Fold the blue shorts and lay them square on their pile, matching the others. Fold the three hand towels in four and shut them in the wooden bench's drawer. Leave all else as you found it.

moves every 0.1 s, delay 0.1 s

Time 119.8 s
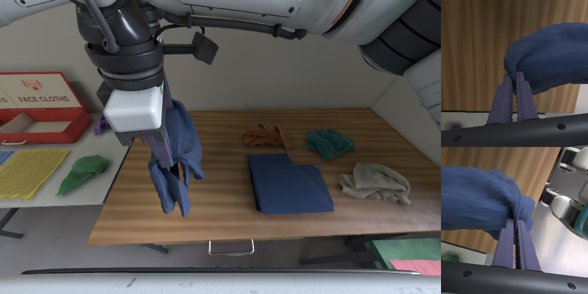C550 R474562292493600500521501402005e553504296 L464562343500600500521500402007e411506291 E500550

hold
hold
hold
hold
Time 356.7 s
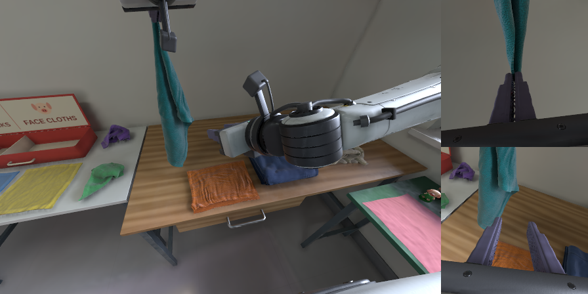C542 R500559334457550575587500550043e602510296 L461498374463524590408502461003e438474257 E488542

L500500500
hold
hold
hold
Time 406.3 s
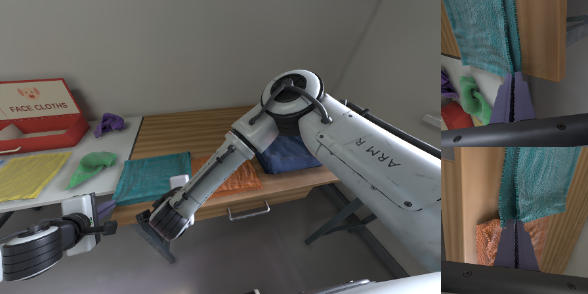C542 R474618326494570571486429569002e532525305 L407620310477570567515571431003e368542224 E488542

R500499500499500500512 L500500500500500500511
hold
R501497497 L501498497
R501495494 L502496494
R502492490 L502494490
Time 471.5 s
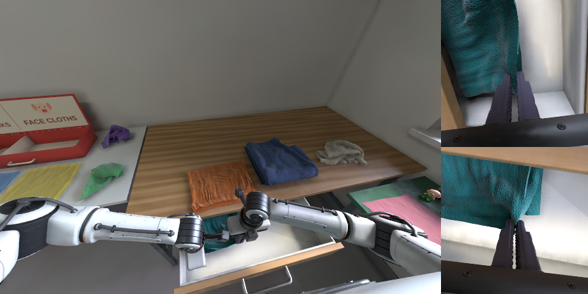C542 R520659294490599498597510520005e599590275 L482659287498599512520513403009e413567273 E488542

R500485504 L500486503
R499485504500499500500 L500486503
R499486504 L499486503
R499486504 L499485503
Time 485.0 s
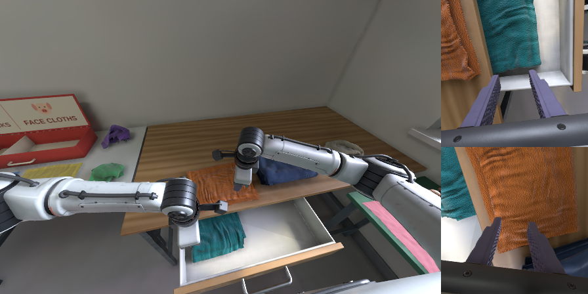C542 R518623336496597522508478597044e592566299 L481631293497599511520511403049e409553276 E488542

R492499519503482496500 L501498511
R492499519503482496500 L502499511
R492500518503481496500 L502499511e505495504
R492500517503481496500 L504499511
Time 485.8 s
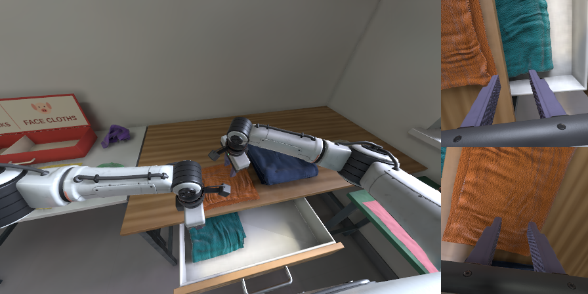C542 R511623352495596527450474582044e583561304 L485629304498599510520510403049e414551280 E488542

R491503516503482495500 L512501513
R491503515503482496500 L513501513
R491504514503482496500 L513501512
R492505513503482495500 L513501511
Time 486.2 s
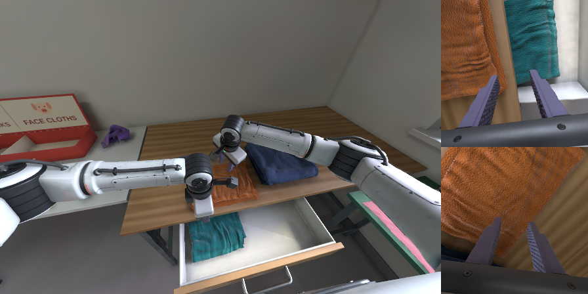C542 R507624358494596529430475567044e578560306 L490630309498600510521510403052e420552282 E488542

R492504512503482495500 L513501511
R493504511502482495500 L512501511
R493505510502482495500 L512501511
R494505508502482494500 L513502511
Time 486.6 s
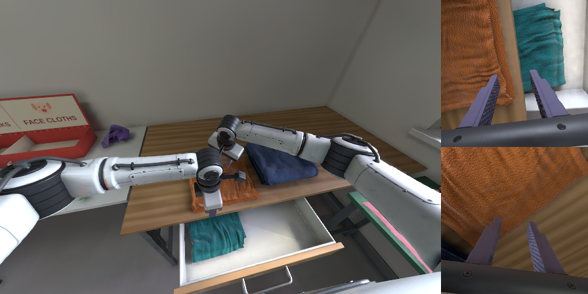C542 R504626363494595531413480545044e574559307 L495630314498600510520510403052e427552283 E488542

R495506507503482494500 L513503510
R495506507503482494500 L513503510
R495507507502482494500 L514503510
R495506506502482495500 L514504510
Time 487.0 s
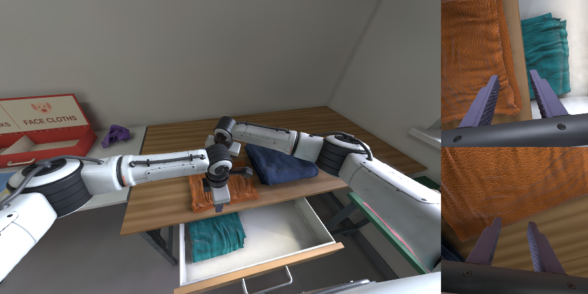C542 R501629367494594532402487518044e570558308 L501631318498600510521510403052e434553285 E488542

R495506506502482495500e495497501 L514504509
R496507506502482494500e492496502 L514504509
R495506506502483494500 L513504509
R496505505502487496500 L510503508
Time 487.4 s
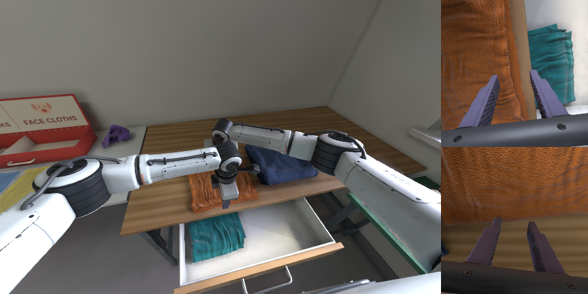C542 R499632369493594533401496491044e567557309 L507633322498600510521510403052e442554285 E488542

R497503504501491497500 L507502506
R499502501501495498500 L504501503
hold
hold
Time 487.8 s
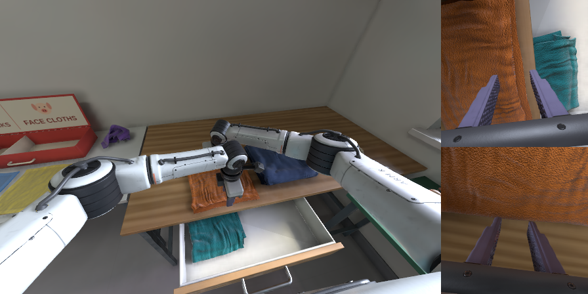C542 R498633370493594534402500479044e566557309 L510634324498600510520510403052e444555285 E488542

hold
R499503500 L499504500
R498507500 L499508501500500500495
R497511499499500501500 L498512501
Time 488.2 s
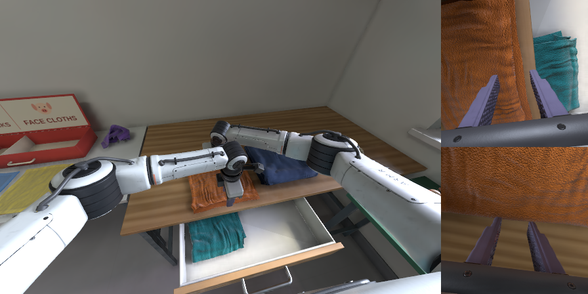C542 R498635370493594534402500479044e565558309 L509636324498599510521510403052e444556285 E488542

R497513498 L498514501501500500494
R499514499 L499515501
R499514500 L500515501
R500512500 L500512500
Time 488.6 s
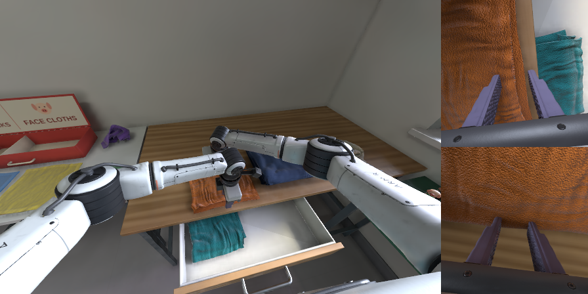C542 R497641370492594533402499479044e564561308 L509642325498599511521511403046e445559284 E488542

R500509500 L500508500
L500504500
hold
hold
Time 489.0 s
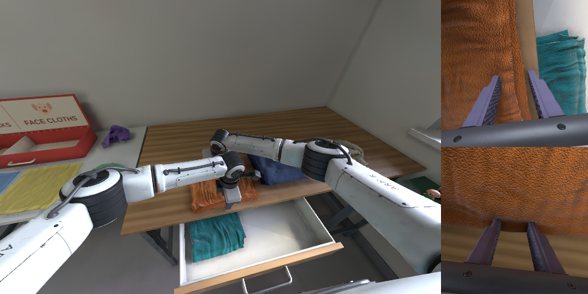C541 R497642370492594533402499479044e563562308 L509644325498599511521511403046e445560284 E488542

R500503499500500500494 L500503501500499500494
R500503500500500500490 L500504503500499500488
R500504500499500500490 L500504504
R500504500499500500490 L499504505500500500482
L499504507
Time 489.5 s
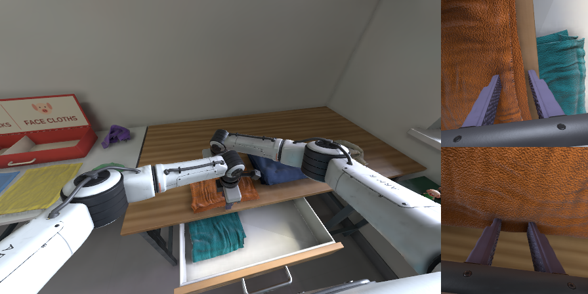C541 R497642371492594534402499479035e563562308 L509644325498599510521510403046e446560284 E488542

R501503500499500500490 L499504507501499500476e503497501
R501503500499500500490 L498504507
R501503500500501500490 L499504503500500500490
L499504502
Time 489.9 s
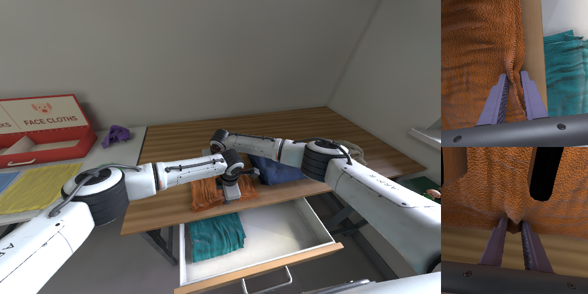C541 R497642370492594533402499479016e563562308 L508644328498599511521512403018e447559284 E488542

R501504500499500500493 L499505502499500500492
L499505504
R501503500500500500495 L499505503499500500496
R500504500500500500495 L499505504
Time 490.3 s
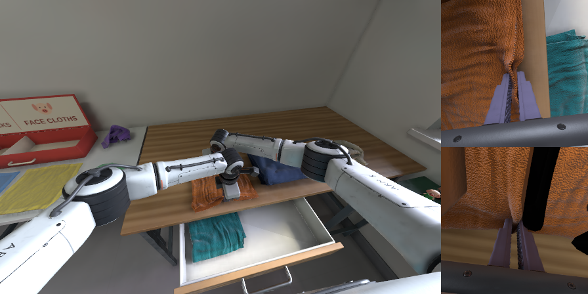C541 R497642371492594533402499479008e563562308 L508644329498599511521511403008e448559284 E488542

L499506504
hold
hold
hold
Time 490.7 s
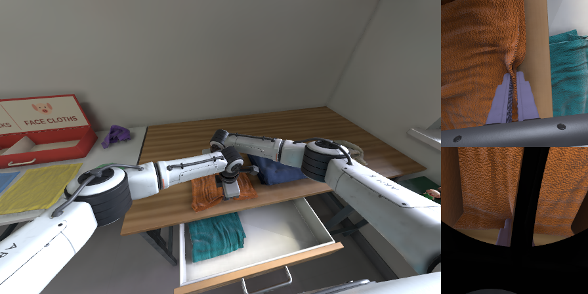C541 R497642371492594534402499479008e563562308 L508644330498599511521511403008e448559284 E488542

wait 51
R501503500 L498505501
R501500499 L498502501
R501496498 L498498501
R501490497 L499492501
R501486498 L500487501
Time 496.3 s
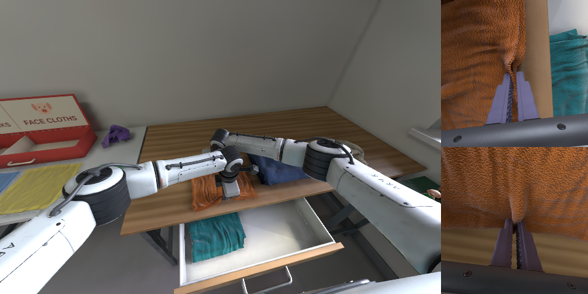C542 R497640369492594533402499479008e565561307 L508642330498599511521511403008e447558284 E488542

R500490499 L500490500
hold
hold
hold
R500491499499500499500 L500490499
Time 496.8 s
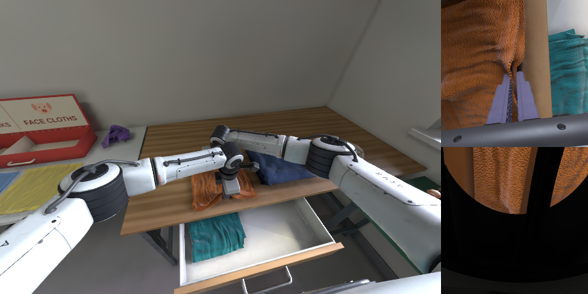C542 R497637369492594533402499479008e566560308 L508639330498599511521511403008e447557284 E488542

R500481499498500499500 L501479498
R500469498498500499500 L501468496
R501463497497501499500 L501461494
R501459496496502499500 L500458492499501500500e493477505
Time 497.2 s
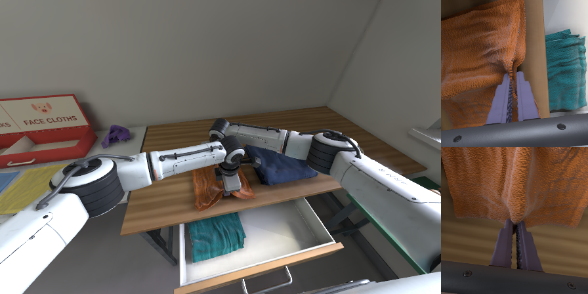C542 R497628368493595531402500479008e566554309 L508629328498599511521511403008e444551286 E488542

R502459493496502499500 L499458491499502500500
R504460490496503499500e503478504 L498459488500504500500
R506462487496506499500e504479503 L497461484500506501500
R510466482496511499500e508484501 L493466479500510501500
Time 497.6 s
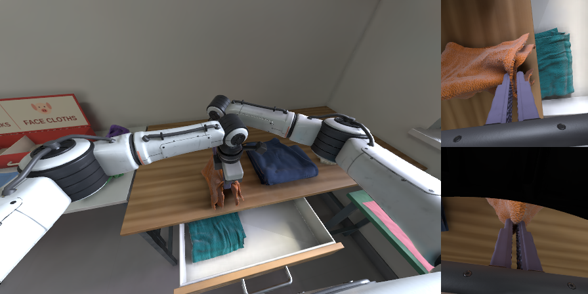C542 R499610365496597526401500483008e568545311 L508611324499599511516511402008e439541287 E488542

R513471477496515500500e509487501 L489471474499515500500
R514476474496517500500 L486476472499517500500
R514481472496517500500 L484480472499517500500
R513486473496518500500 L484486475499517500500
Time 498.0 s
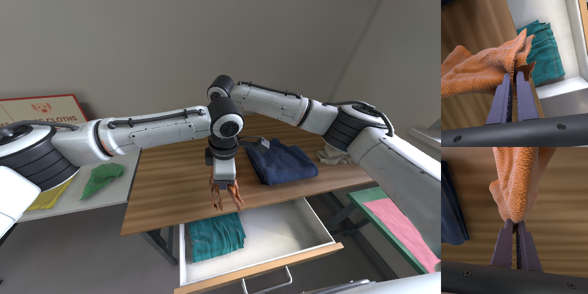C542 R504597355501598521400499505007e573541311 L503598313501599511495511401008e428536286 E488542

R512491474497518500500 L485490479499517501500
R510495475497518500500 L485493483500518501500
R509496476497518500500 L485494484500518500500
R508496477498518500500e507494499 L484496485499517500500
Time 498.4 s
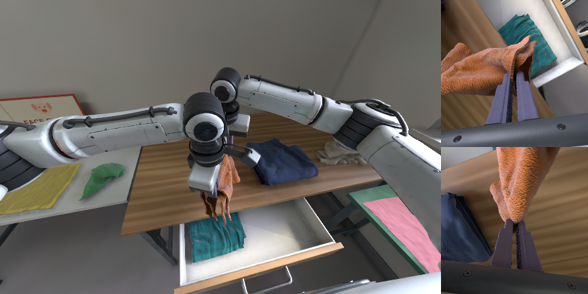C542 R509594343505599516405500531007e576541310 L496594304503599511469511406008e419535283 E488542

R508497477498517501500e509486499 L484497487499517500500
R507498477497517501500e509485499 L485498488499518501500
R506499476497518501500e507489499 L485498489500518501500
R505499475498518501500e505495500 L485499490500517500500
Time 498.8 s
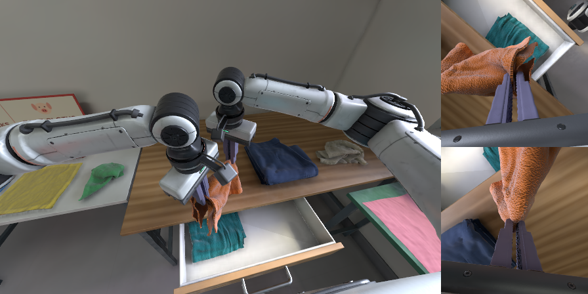C542 R512592333507599512416499555007e580535310 L489592298506599509445511417008e411535280 E488542

R504499475498518501500e504498500 L485500491499517500500
R502500475498518501500e503494499 L486500492499518500500e492500495
R501500475499518501500e502489499 L486500494500518500500e485499490
R500500474499518501500e500493500 L486500495500517500500e485502492
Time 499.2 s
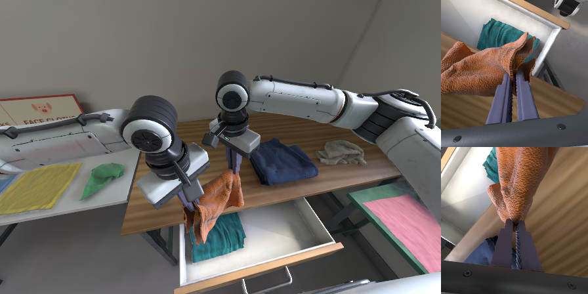C542 R513592322508599508434499575007e582532309 L483592295508599507425510434008e403535276 E488542

R499500474499518501500e500497500 L486500495500517500500e486502491
R500501474498518500500 L487501495499518501500
R499500473499518500500 L488500496500518501500
R498500473499518501500 L488500497500517500500
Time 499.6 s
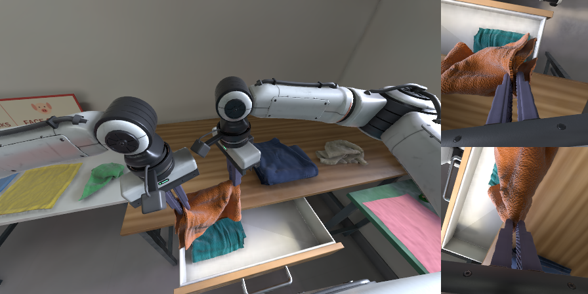C542 R513592311509599505456500590007e582532309 L477592293509599504411510456008e398536272 E488542

R498500474499517501500 L488500497500517500500
R499500480499514501500 L490500497500514500500
R500500486499510501500 L493500498500509500500
R500500493 L496500499500505500500
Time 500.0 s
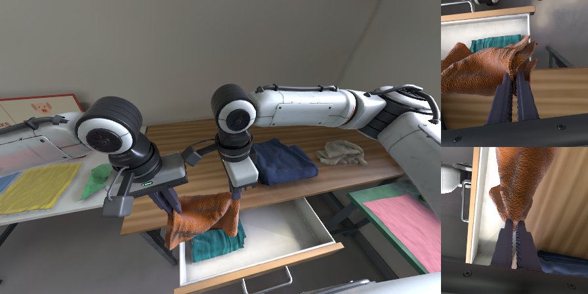C542 R513592301508600502477500597007e581532310 L472592291510599503403511477008e394537269 E488542

hold
hold
R500500500500501499500
hold
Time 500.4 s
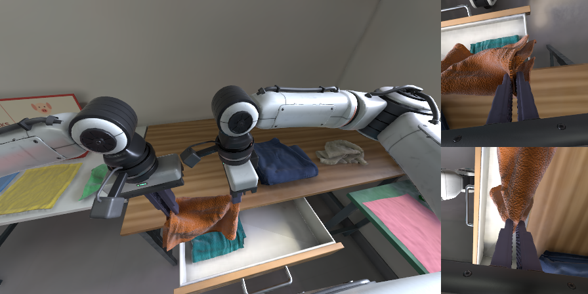C542 R513592300508600502479500598007e581532310 L471592291510599502403511479008e393538269 E488542

hold
hold
hold
hold
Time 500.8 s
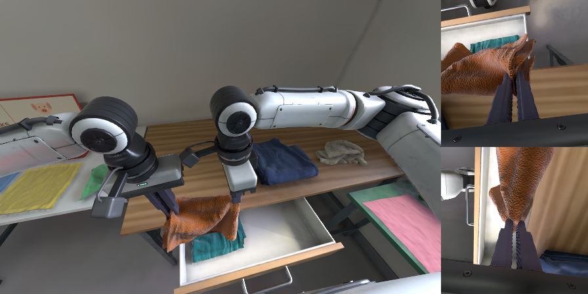C542 R513592300509600502479500598007e581532310 L471592291510599502403511479008e393538269 E488542

hold
hold
hold
hold
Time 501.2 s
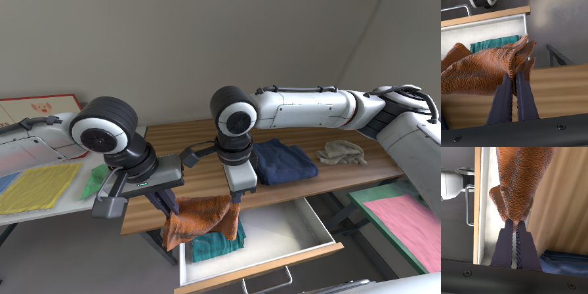C542 R513592300509600502479500598007e581532310 L471592291510599502403511479008e393537269 E488542

B497500500
B487500500
B472500500
B458500500
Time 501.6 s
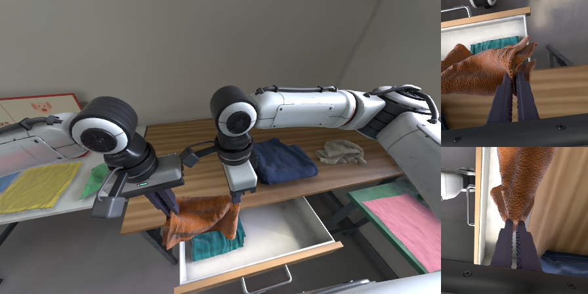C542 R513592299509600501479501598007e581532307 L472592291510599502403511479008e394537266 E488542

B449500500
B448500500
B455500500
B468500500
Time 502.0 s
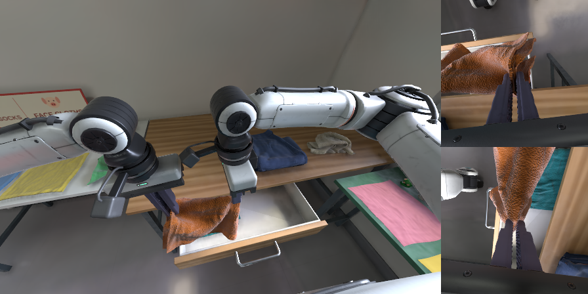C541 R513592300509600502479500598007e581532308 L471592291510599503403511479008e394538267 E488542

R500501502 B484500500
B497500498
B502500493
B502500485
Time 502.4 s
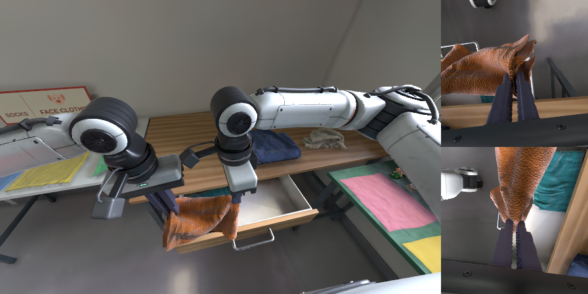C542 R513592300509600502479500598007e581532309 L472592291510599502403511479008e394537268 E488542

B501500477
L501499499 B501500470
L501500500 B500500464
B500500458
